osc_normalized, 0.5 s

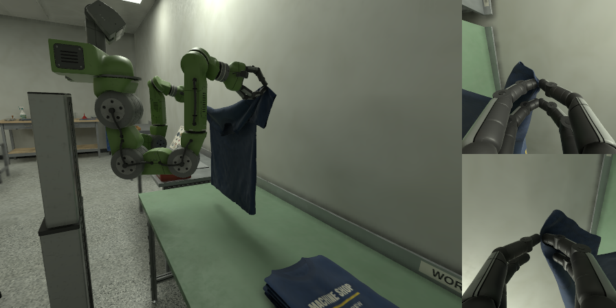R 551 -305 1489, 98 0 -21, -21 0 -98, 0, tips 19 -4 144, 18 13 145, -18 31 146, -18 -24 146. L 555 302 1428, 96 0 -28, 28 0 96, 0, tips 19 5 148, 18 -10 148, -18 -5 147, -18 4 147. Base. Camera 28 -1042 1435, 47 85 -22, 88 -48 3

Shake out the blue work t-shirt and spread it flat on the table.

[-0.017, 0.006, 0.007, 0.000, 0.000, 0.000, 1.00, 0.000, 0.000, 0.000, 0.000, 0.000, 0.000, 0.000, 0.000, 0.000, 0.000, 0.000, 0.000, -0.016, 0.007, 0.005, 0.000, 0.000, 0.000, 1.00, 0.000, 0.000, 0.000, 0.000, 0.000, 0.000, 0.000, 0.000, 0.000, 0.000, 0.000, 0.000, -0.815, 0.135, -0.003]
